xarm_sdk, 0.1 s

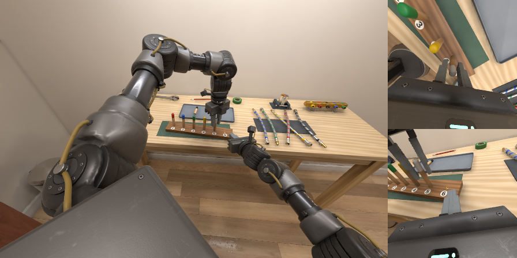R 593 354 33, 45 83 -33, 88 -47 0, 0. L 565 444 74, 0 0 -100, 99 -11 0, 23. Camera 103 64 534, 49 58 -65, 76 -64 0
right.set_servo_cartesian([592.6, 353.5, 33.3, -179.4, -70.9, 61.2])
right.set_gripper_position(0)
left.set_servo_cartesian([565.3, 443.8, 73.8, -180.0, -0.2, 83.7])
left.set_gripper_position(178)

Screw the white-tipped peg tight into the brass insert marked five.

right.set_servo_cartesian([593.7, 352.5, 26.2, -179.6, -69.8, 61.2])
left.set_servo_cartesian([566.8, 444.2, 73.6, -180.0, -0.2, 111.7])
